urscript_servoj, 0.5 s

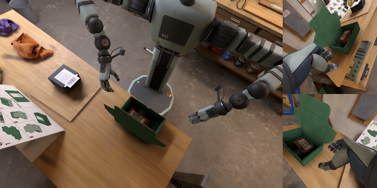R joints 138 68 30 136 25 18 -26, 430 -176 172, 0 51 -86, 100 -1 0, 57, tips 13 5 104, 18 74 105, 3 74 105, -11 75 102. L joints 109 85 69 125 42 -8 -84, 417 240 162, -1 -22 -98, -76 64 -13, 22, tips 12 -22 104, 17 -56 105, 4 -57 105, -10 -57 102. Torso joints 763. Base. Camera 740 19 805, -45 -8 -89, -37 92 11
servoj([2.4066, 1.1802, 0.5167, 2.3732, 0.4288, 0.3088, -0.4598]) # right
rq_move(76) # right
set_thumb([0.013, 0.005, 0.104]) # right
set_index([0.018, 0.074, 0.105]) # right
set_middle([0.003, 0.074, 0.105]) # right
set_ring([-0.011, 0.075, 0.102]) # right
servoj([1.8956, 1.4776, 1.1996, 2.1873, 0.7252, -0.1320, -1.4636]) # left
rq_move(186) # left
set_thumb([0.012, -0.022, 0.104]) # left
set_index([0.017, -0.056, 0.105]) # left
set_middle([0.004, -0.057, 0.105]) # left
set_ring([-0.010, -0.057, 0.102]) # left
set_torso([0.763])
set_base([0.000, 0.000, 0.0000])

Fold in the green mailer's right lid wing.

servoj([2.3992, 1.1579, 0.5250, 2.3749, 0.4267, 0.3181, -0.4412]) # right
rq_move(75) # right
set_thumb([0.013, 0.004, 0.104]) # right
servoj([1.8924, 1.4831, 1.1967, 2.1746, 0.7217, -0.1442, -1.4768]) # left
rq_move(184) # left
set_thumb([0.013, -0.022, 0.105]) # left
set_index([0.017, -0.057, 0.106]) # left
set_middle([0.004, -0.056, 0.105]) # left
set_base([0.007, 0.042, -0.0827])
